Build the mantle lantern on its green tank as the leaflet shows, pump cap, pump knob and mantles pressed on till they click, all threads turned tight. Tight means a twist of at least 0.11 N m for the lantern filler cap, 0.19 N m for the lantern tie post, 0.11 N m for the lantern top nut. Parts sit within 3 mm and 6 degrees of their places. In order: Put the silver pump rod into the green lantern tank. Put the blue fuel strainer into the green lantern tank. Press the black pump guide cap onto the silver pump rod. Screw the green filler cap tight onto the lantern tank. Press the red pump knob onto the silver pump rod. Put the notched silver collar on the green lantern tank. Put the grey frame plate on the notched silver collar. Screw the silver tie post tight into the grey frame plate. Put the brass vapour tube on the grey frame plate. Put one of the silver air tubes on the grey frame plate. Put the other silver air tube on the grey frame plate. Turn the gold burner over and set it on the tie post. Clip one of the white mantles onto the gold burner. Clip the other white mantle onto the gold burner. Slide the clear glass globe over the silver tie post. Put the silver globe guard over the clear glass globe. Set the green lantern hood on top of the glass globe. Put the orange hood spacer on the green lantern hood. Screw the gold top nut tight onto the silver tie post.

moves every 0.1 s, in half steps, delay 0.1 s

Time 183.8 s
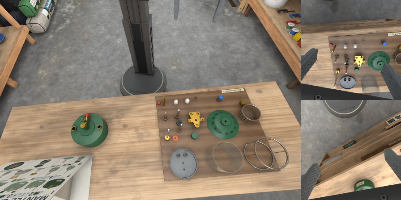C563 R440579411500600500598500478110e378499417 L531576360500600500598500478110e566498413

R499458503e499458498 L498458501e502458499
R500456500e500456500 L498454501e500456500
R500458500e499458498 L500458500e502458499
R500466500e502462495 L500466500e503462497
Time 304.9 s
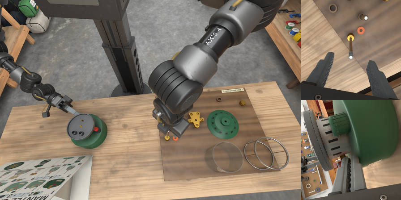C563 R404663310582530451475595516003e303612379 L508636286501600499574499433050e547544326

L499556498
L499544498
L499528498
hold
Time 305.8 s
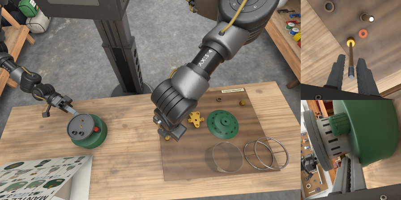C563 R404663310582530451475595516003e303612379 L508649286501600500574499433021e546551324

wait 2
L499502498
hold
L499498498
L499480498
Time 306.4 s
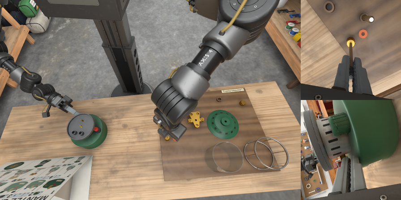C563 R404663310582530451475595516003e303612379 L508648286501600500574499433007e546551324

L499460498
L493440499e502464504
L480430500502498499500e499458498
L444434504502496499500e475448483
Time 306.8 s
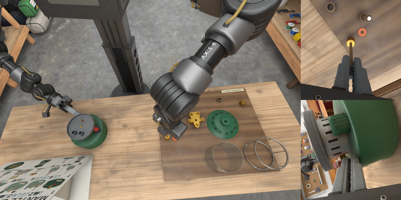C563 R404663310582530451475595516003e303612379 L508642286500600499574499433007e547547325

L408444507500496500500e447450467
L382456510500496500500e427460456
L366460511500494500500e412460452
L364466512502494499500e401462453
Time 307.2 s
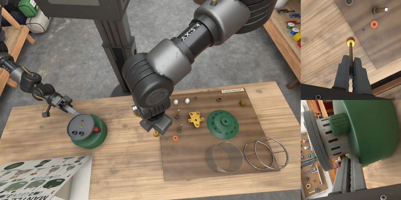C563 R404663310582530451475595516003e303612379 L492630287501600499576499435007e538538319

L366466511500494500500e398466459
L365466513501494502500e394472465
L364466512501494502500e382460473
L364466512500494500500e376460480
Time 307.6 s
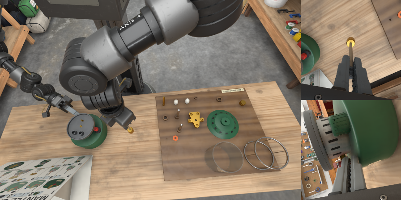C563 R404663310582530451475595516003e303612379 L465623290501600500579499439007e517531311

L366466511500494500500e375470487
L369468512500494500500e385482494
L373468510498494501500e388484501
L385472509498496501500e395486506
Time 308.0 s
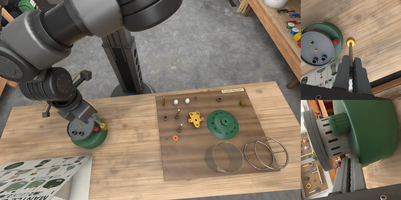C563 R404663310582530451475596516003e303612379 L438616292501600500582499442007e492525307

L399476509500496500500
L419494506500496500500
L438514504
L465528501
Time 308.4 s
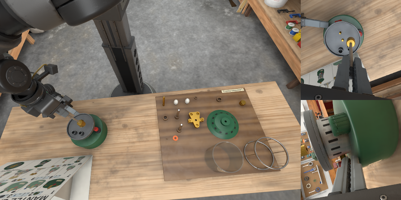C563 R404663310582530451475595516003e303612379 L417612295502600500583499445007e472523309

L485530500
L497520499
hold
hold
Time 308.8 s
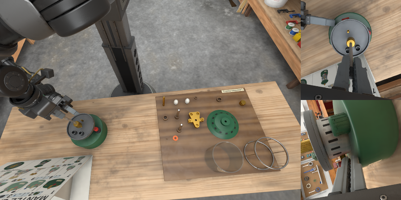C563 R404663310582530451475595516003e303612379 L412617295501600499583499445007e467527309

hold
L500504500501498502500
L500508500
L500508500
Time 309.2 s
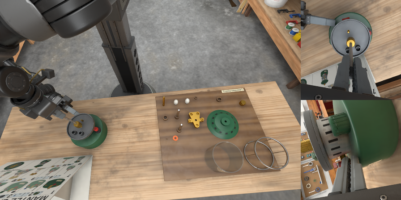C563 R404663310582530451475595516003e303612379 L412618295500600500584499446007e468528309

L499508498
L499508498
L499510498
L499508498
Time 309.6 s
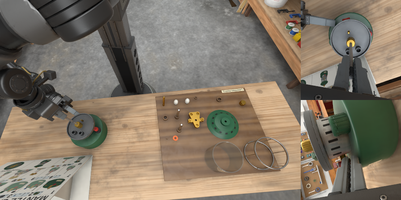C563 R404663310582530451475595516003e303612379 L412619295500600500584500446007e468529308

L499506498500508500500
L499504498500546500500e495486504
L499504498500590500500
L499504498500614500500
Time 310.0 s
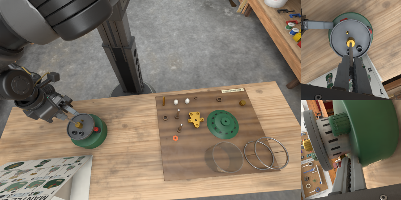C563 R404663310582530451475595516003e303612379 L412620295500600500571500430007e467529308

L499504498500620500500e489474509
L499504498500620500500
L499504498500618500500
L498504496500620500500e486472513
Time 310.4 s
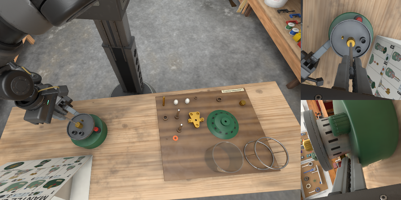C563 R404663310582530451475595516003e303612379 L412620295500600500496500400007e466523310

L498504496500620500500
L497504497500620500500
L497504497500620500500e493484508
L497504497500620500500e498498501
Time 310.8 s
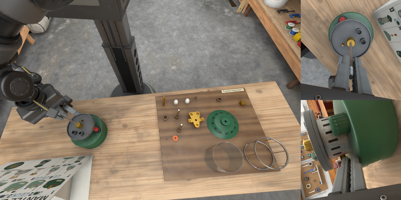C563 R404663310582530450475595516003e303612379 L412620295500600500423500436007e463518313

L497504497500620500500
L497504497501620502500e501506497
L497504497501620502500
L497504497501620502500e504504498
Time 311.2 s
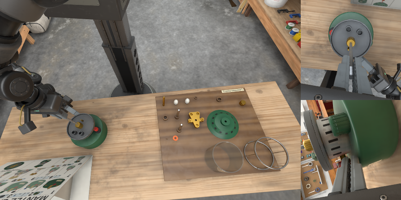C563 R404663310582530450475595516003e303612379 L412620295500600500401500515007e462517313

L496504500501618502500e503506497
L496504500501620502500e501504497
L496504500501620502500e501504497
L496504500501620502500e500502500
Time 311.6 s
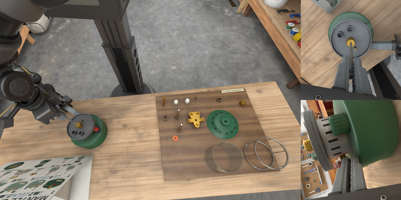C563 R404663310582530451475595516003e303612379 L412620295500600500445500583007e462517313

L496504500501618502500e500502500
L496504500501620502500e502502499
L496504500503620501500e500500500
L498504501503620501500e501504497
